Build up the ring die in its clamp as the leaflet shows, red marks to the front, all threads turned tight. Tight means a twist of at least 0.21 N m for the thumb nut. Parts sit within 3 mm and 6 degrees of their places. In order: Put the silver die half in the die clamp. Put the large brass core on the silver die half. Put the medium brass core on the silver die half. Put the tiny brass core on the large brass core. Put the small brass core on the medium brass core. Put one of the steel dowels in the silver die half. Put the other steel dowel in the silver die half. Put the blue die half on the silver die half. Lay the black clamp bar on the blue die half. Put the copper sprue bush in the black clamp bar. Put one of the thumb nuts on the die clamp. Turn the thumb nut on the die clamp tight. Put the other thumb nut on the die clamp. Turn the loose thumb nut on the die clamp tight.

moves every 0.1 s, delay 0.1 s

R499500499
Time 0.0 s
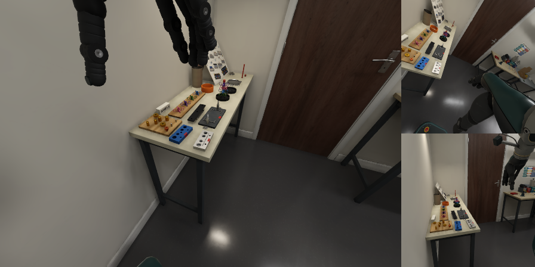C539 R488514297500600501570500571096t515488623i521606624m504606625r487607622l472604602e538484234 E544539

hold
Ri501500500r500489501l500498501
Ri502500500m501500500r500458494l502476507
Rm502500500r502437467l506446496
Rm502500500r503449447l507439468
Ri501500500r502476456l505461455
Rr501496479l501489465
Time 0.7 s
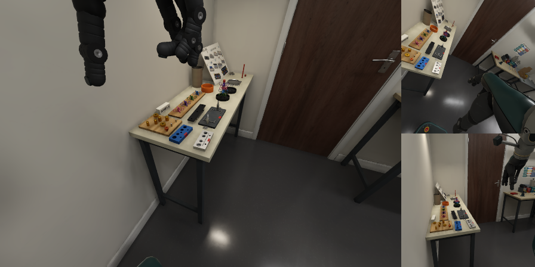C539 R488514297500600501570500571096t515488623i523606624m506606625r490540581l478542587e538484234 E544539

Rl500501483
Rr500500498
R500497499r500501496l501500497
R500490499e500491500
R499482499r500500498e500482500
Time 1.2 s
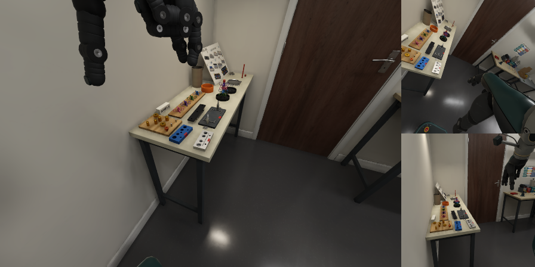C539 R488513297500600500570500571096t515488623i524605624m506606625r490540568l479539560e538483234 E544539

R499477500r500500499e499478500
R499476500e498479500
R499477499e499480500
R499479499e500480500
R499483499e501480500
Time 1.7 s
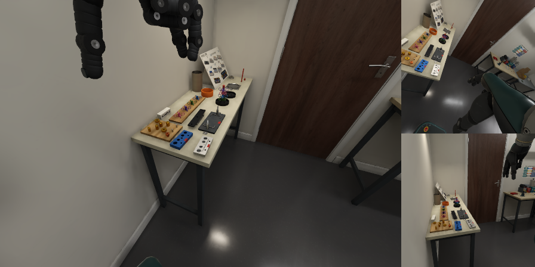C539 R488512297500600501570500571096t515488623i524605624m506606625r490540566l479539560e538483234 E544539

R500489499e502482501
hold
hold
hold
hold
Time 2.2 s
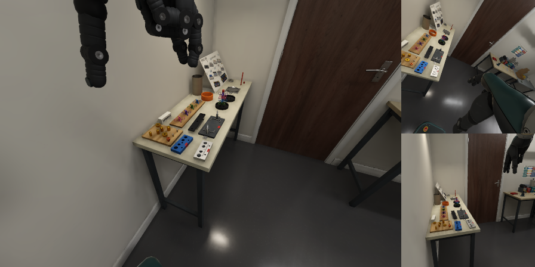C539 R488514297500600501570500571096t515488623i524605624m506606625r490540566l479539560e538484234 E544539

R499500499
B501499501
B502497505
B504494511
B507491518
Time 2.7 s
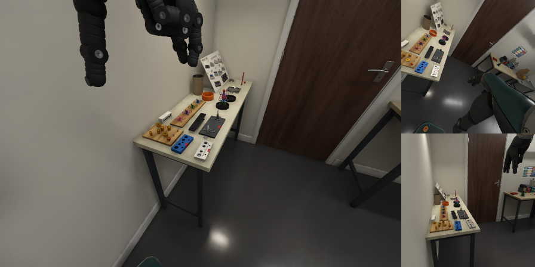C539 R488514297500600501570500571096t515488623i524605624m506606625r490540566l479539560e539484234 E544539

B510487524
B513484529
B515481534
B517479540
B519476545
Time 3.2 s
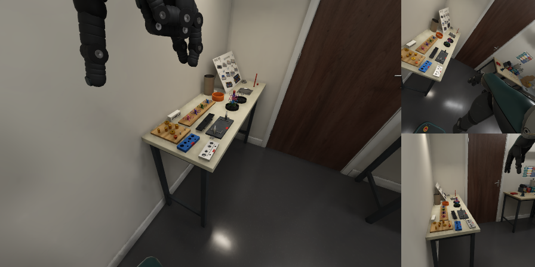C539 R488514297500600501570500571096t515488623i524605624m506606625r490540566l479539560e539484234 E544539

B522474550
B524472555
B526469560
B528467564
B530465567
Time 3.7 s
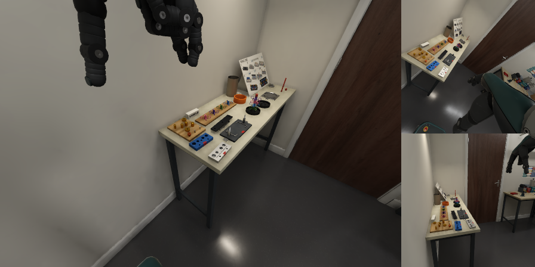C539 R488514297500600501570500571096t515488623i524605624m506606625r490540566l479539560e539484234 E544539

R500500500 B531463571
B533462574
B534461577
B536459580
B536458582
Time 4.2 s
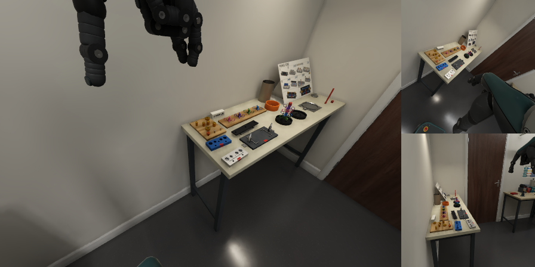C539 R488514297500600501570500571096t515488623i524605624m506606625r490540566l479539560e539484235 E544539

B537457583
B538457584
B539456586
B539456586
B538456586
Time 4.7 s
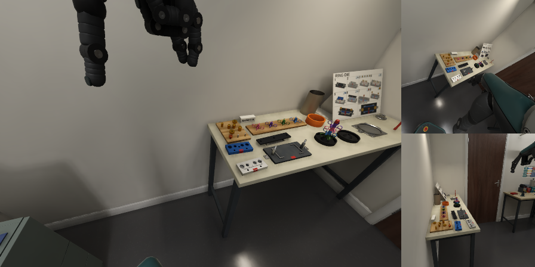C539 R488514297500600501570500571096t515488623i524605624m506606625r490540566l479539560e538484235 E544539

B538457586
B538457585
B538457584
B537458582
B536459580
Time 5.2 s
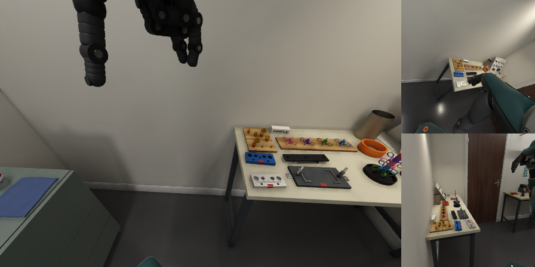C539 R488514297500600501570500571096t515488623i524605624m506606625r490540566l479539560e538484235 E544539

B534460577
B533462575
B532463572
B530465568
B528467564
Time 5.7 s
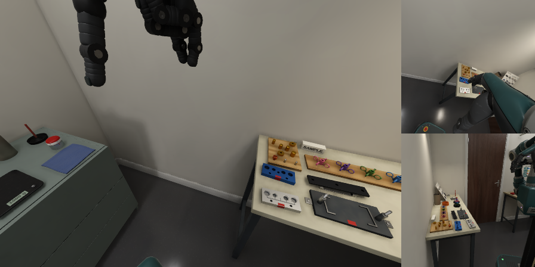C539 R488514297500600501570500571096t515488623i524605624m506606625r490540566l479539560e538484235 E544539

B526469560
B524471556
B522473551
B520476546
B517478541
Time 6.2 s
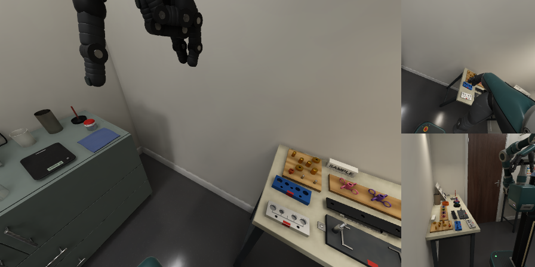C539 R488514297500600501570500571096t515488623i524605624m506606625r490540566l479539560e538484235 E544539

B515481536
B513484530
B510487524
B507490518
B505493513
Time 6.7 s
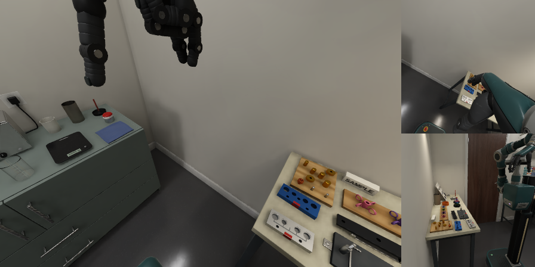C539 R488514297499600501570500571096t515488623i524605624m506606625r490540566l479539560e538484234 E544539

B503497507
hold
hold
hold
hold
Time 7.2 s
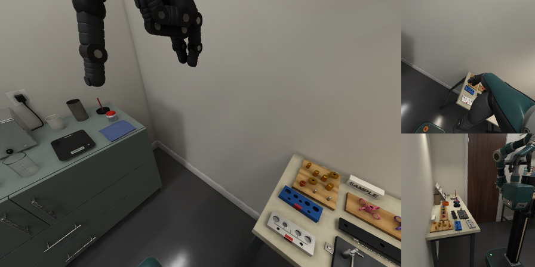C539 R488514297500600501570500571096t515488623i524605624m506606625r490540566l479539560e538484234 E544539

hold
E492500
E470500
E443500
E428499
E435499
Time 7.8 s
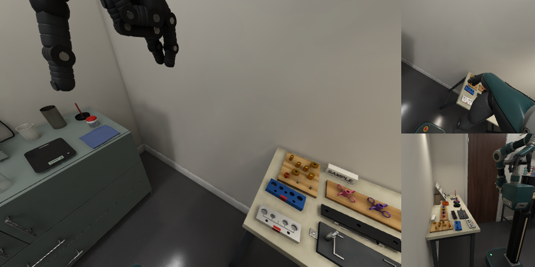C539 R475514293500600500556500583096t515488623i524605624m506606625r490540566l479539560e537484241 E534538

hold
hold
hold
hold
hold
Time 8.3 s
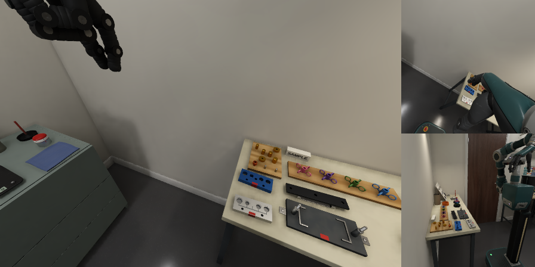C539 R466514289499600500544500590096t515488623i524605624m506606625r490540566l479539560e534484246 E525538

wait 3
R501500500
R503501502500499500500
R505502505
R508502509499499500500e509505511
R511503512499498500500e513507516
R513505515499497501500e516508517
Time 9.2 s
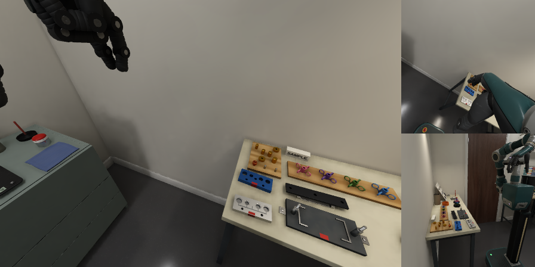C539 R469515292499600500542501591096t515488623i524605624m506606625r490540566l479539560e538486250 E525538

R515506516499497501500e518510518
R518508518500497500500e520513521
R520510521500496500500e523515523
R521512523499496501500e525519524
R523515525499496502500e527523525
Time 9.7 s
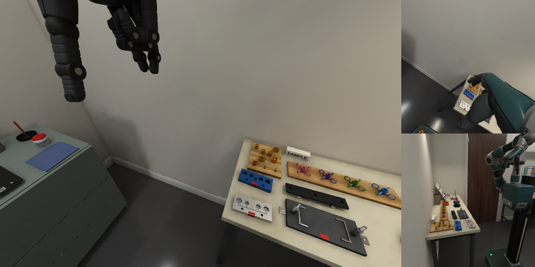C539 R479520303499600498536502593096t515488623i524605624m506606625r490540566l479539560e550493261 E525538

R524518525500496501500e528527526
R526521526500496501500e529531526
R527525527500496502500e531535526
R528528527501496502500e531540524
R528531526501496502500e530544522
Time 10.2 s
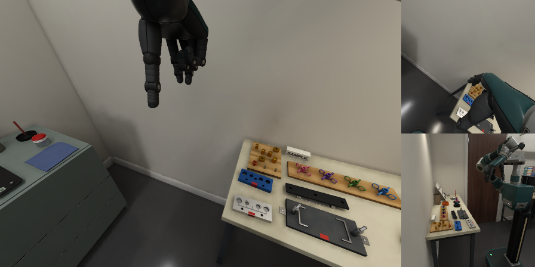C539 R493531317495600497529504596096t515488623i524605624m506606625r490540566l479539560e566511275 E525538

R528535525501497502500e529548520
R529538523501497502500e529552517
R529541521501498502500e528555513
R528544518501499502500e525557509
R527546515501499502500e522559505
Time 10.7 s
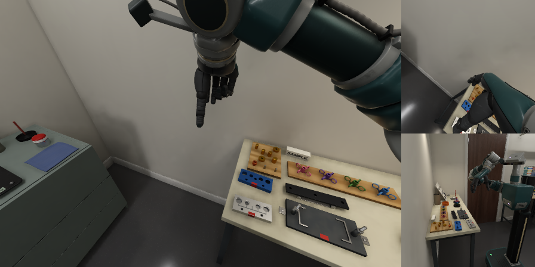C539 R509552330491600498523504597096t515488623i524605624m506606625r490540566l479539560e581539283 E525538

R527547512501499501500e521560500
R526548509502500501500
R525550505
R524550500501501500500e512565488
R523548497501502499500e505572487
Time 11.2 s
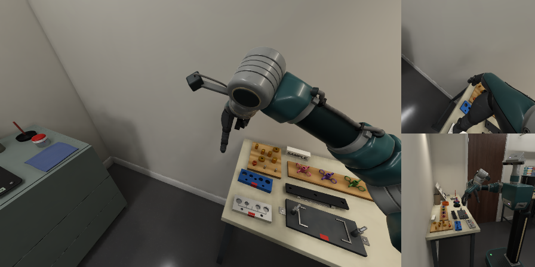C539 R524578335489599500522502597096t515488623i524605624m506606625r490540566l479539560e592570279 E525538

R521548495501503499500e506561481
R520545491501503499500e507550476
R518544488500502498500e505547474
R517541486500502498500e504542472
R515538485500503498500e503538472
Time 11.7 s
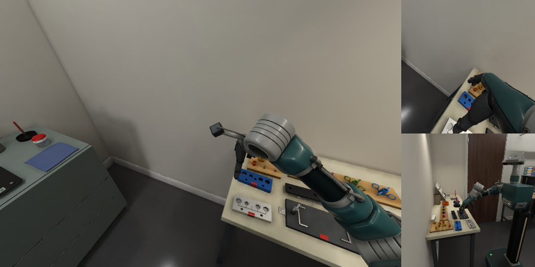C539 R535603331491600502526501596096t515488623i524605624m506606625r490540566l479539560e594598266 E525538

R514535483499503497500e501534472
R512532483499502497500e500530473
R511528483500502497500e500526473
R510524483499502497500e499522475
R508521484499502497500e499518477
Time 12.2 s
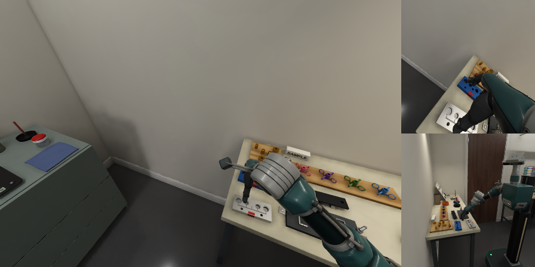C539 R543620322495600502530500595096t515488623i524605624m506606625r490540566l479539560e594614251 E525538

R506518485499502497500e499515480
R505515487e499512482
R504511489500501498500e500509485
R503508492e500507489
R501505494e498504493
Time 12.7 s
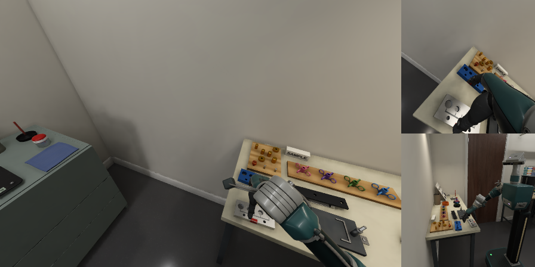C539 R547629315499600501533500594096t515488623i524605624m506606625r490540566l479539560e594620243 E525538

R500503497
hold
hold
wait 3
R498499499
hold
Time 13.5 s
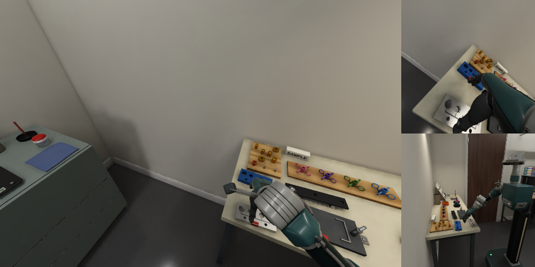C539 R547630314500600501533500594096t515488623i524605624m506606625r490540566l479539560e594621241 E525538

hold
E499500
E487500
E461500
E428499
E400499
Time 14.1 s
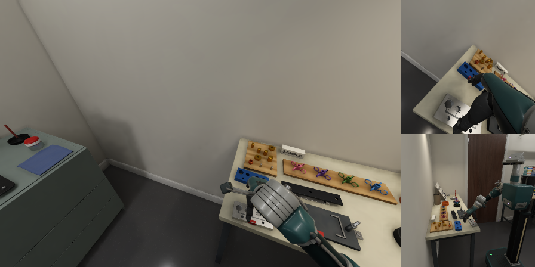C539 R539630318500600501524500597096t515488623i524605624m506606625r490540566l479539560e592621250 E520538

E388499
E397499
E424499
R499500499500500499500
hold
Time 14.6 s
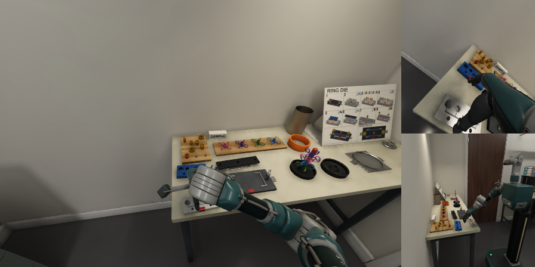C538 R490630325499600500474500597096t515488623i524605624m506606625r490540566l479539560e570621291 E491538

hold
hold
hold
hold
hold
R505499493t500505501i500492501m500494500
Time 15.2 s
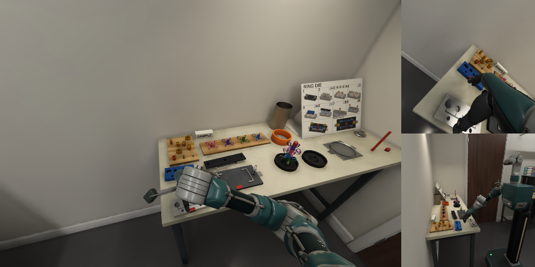C538 R487630324500600500470500595096t515488623i524605624m506606625r490540566l479539560e567621294 E489538

R511499487t500511501m500489500
R515499484t500508501i500493501m500488500
R513499486500499500500t500506500i500495500m500495500
R508500491t500503500i500498500
Rt500511501i500495500m500496500r500500498l500500498
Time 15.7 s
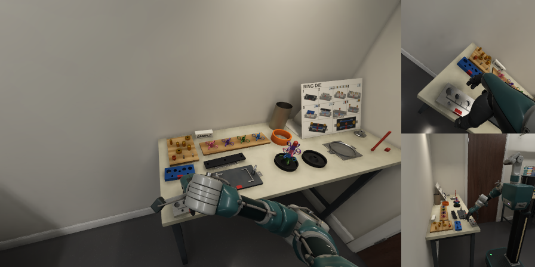C538 R493630318500600500469500595081t515499624i524594626m506595625r490540566l479539560e573621290 E489538

Rt500502500i501500500m500499500r500500499l500500499
Rt500508501i500496501m500495500r500500499l500500499
Rt500499500i500498500m500498500r500500501l500500501
R499502499t500501500i500499500m500499500
R499506500t500506500i500498500m500497500r500501499l500500499
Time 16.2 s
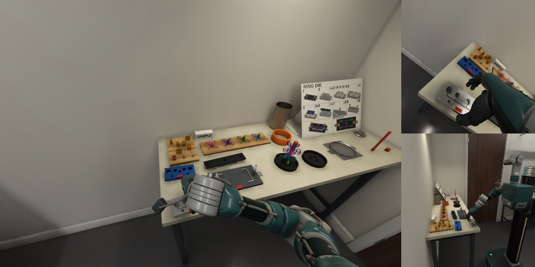C538 R493630318500600500469500595071t515505625i524591626m506591625r490540566l479539559e574621290 E489538

R499510501t500499500i500499500m500499500r500501500l501500500
R499512500t500502500i500498500m500497500
R499513499t500495499i500500499m500501500r500500501l500500501
R499511499t500499499m500497500
R499508499500501500500t500505500i500495500m500492500
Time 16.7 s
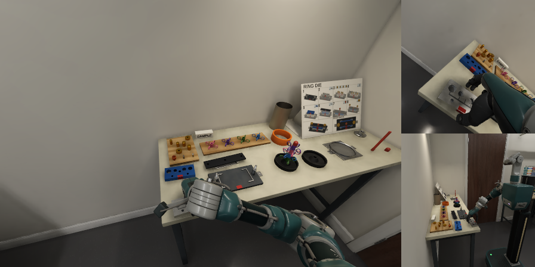C538 R493636319500600500469500595069t515505624i524590625m506589625r490541566l479539560e576623287 E489538

R499505499t500512500i500489500m500488500
R499502499500500500500t500504500i500497500m500499500
Rt500511499i499495500m500497499r500500498l500500498
Rt501522497i499492500m500491498r500500497l501500497
Rt502530494i499486499m500487497
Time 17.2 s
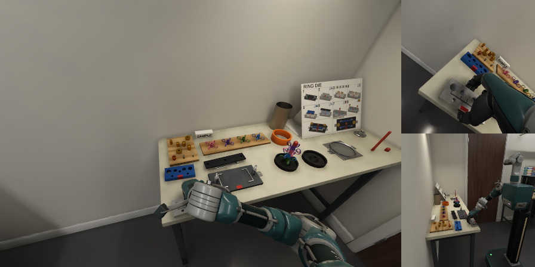C538 R493638318500600500470500595054t515514624i523582626m506582625r490541564l479539558e576623286 E489538

Rt502528494m500487497r500500497l501501497
Rt502531492i499482497m500482496r500500497
Rt502530493l500500498
Rt502529493i499483497m500483496r500500497l500500498
R499497499t502528494i499485498m499485497l500500498
R500493499t502525495i499487498m499487497r500501497l500501498
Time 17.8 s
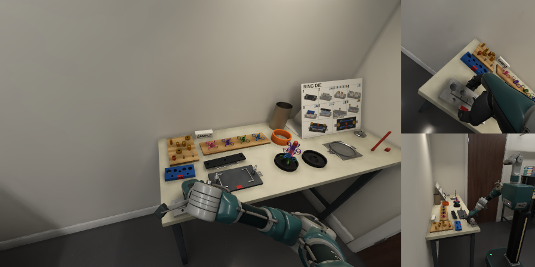C538 R493638318500600500470500595052t515514624i524581625m507581625r490540560l479540554e576623286 E489538

R500488499t501523496i499489499m499488498l500501498
R501484500t501521496m500489498r500501498
R507472504t501520497i499490499
R516461509500501500500t501519497m500490498r499501499l500501499
R529459516i499490499r499501499e519476512
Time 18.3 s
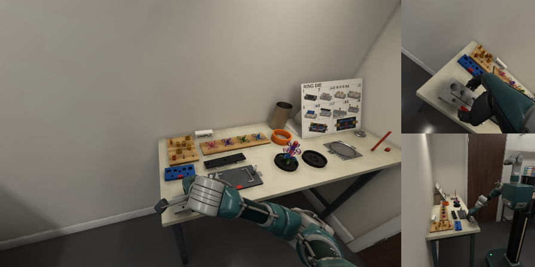C538 R495628320500600500470500595053t515514624i524581625m506581625r490541557l478541552e576619291 E489538

R540463522500501500500t501520497m500489498e533473504
R548471527500502500500t501521497i499489499r500501499e541474493
R552481529500503499500t501522496m500488498e545476484
R553492530t501523496
R551504529501502500500
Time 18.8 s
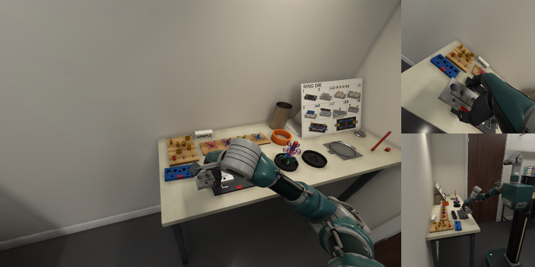C538 R519613334500600499473501596053t515513624i524581625m506581626r490543556l478542551e596606286 E489538

R544519525501502500500
R533531519501502500500
R519536510
R508533504
R501523500
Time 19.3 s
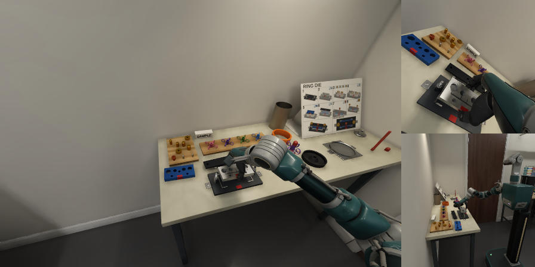C538 R537627344499600500476500597053t515514624i524581625m507581626r490543556l478542551e607603272 E489538

R499513499
hold
hold
hold
hold
R499499500500500499500
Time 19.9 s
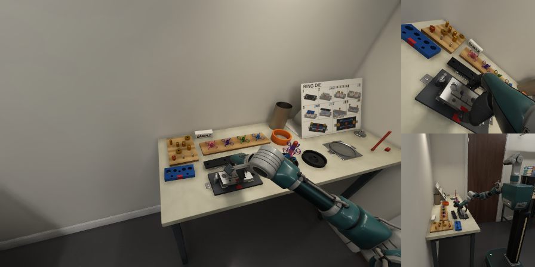C538 R538632344500600500476500597053t515514624i524581625m507581626r490543556l478542551e607604270 E489538

R499500500500500498500
R499501501500501498500
R499502501500501498500
R499503500501500498500
R499504499
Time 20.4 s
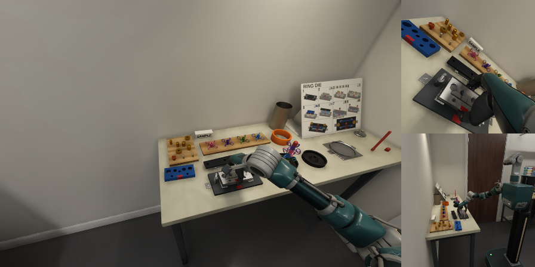C538 R538634345503600500476500597053t515514624i524581625m507581626r490543556l478542551e606606271 E489538

R499503499
R499502499
Rt502522496m499489497
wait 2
Rt501512499i500495500m500494499
R500499499t500500501i501500500m501500500
Rt500499500i500501500m500501500
Rt500499500i500501500m500501500
Rt500498499i499502500m500502500
